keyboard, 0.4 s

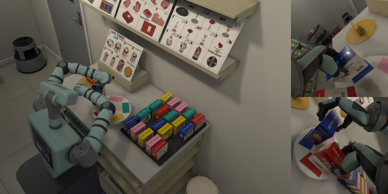R -326 1252 1246, 13 98 -15, 75 0 66, 41, tips 13 12 105, 18 65 106, 3 65 105. L -341 1252 1371, -1 100 0, 86 1 -50, 41, tips 12 -12 105, 18 -65 105, 3 -66 105. Base. Camera 1417, 1 69 72, 100 -1 0

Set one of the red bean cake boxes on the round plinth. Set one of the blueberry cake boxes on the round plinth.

R> f44 w1 x15 thumb 0 -2 0 middle 0 1 0 L> f44 x15 thumb 1 1 0 middle -1 0 -1
